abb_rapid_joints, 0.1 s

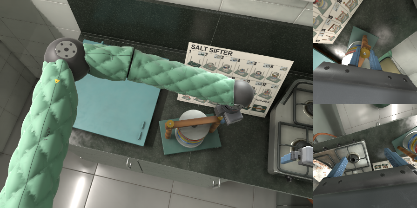R joints 101 82 -101 131 -90 88 -131, 549 -424 305, 0 0 -100, 0 100 0, 110. L joints 93 12 -104 98 90 -76 -152, 688 -170 207, 0 0 -100, -85 -53 0, 27. Torso joints 810. Camera 333 3 1088, 37 9 -93, 24 -97 0
T_ROB_R: MoveAbsJ [100.8,81.7,-101.4,131.2,-89.8,88.4,-130.6], vmax, fine, tool0;
T_ROB_R: g_MoveTo 110.0;
T_ROB_L: MoveAbsJ [93.0,11.9,-103.9,98.5,90.3,-76.0,-151.5], vmax, fine, tool0;
T_ROB_L: g_MoveTo 26.9;
Set_torso [809.6];

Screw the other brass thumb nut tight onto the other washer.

T_ROB_R: MoveAbsJ [101.1,81.7,-101.0,131.2,-89.2,89.0,-130.6], vmax, fine, tool0;
T_ROB_L: MoveAbsJ [94.1,11.8,-104.4,98.6,91.5,-75.6,-166.5], vmax, fine, tool0;
T_ROB_L: g_MoveTo 38.9;
Set_torso [802.0];
